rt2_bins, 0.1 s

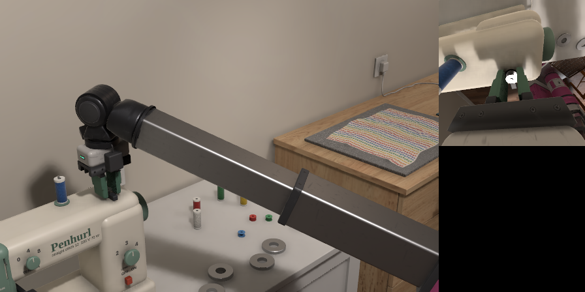R 197 995 309, 0 -1 -100, 70 -71 1, 20. Camera -904 706 899, 91 4 -41, 4 -100 -1

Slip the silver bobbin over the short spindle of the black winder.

0 128 128 128 128 128 128 172
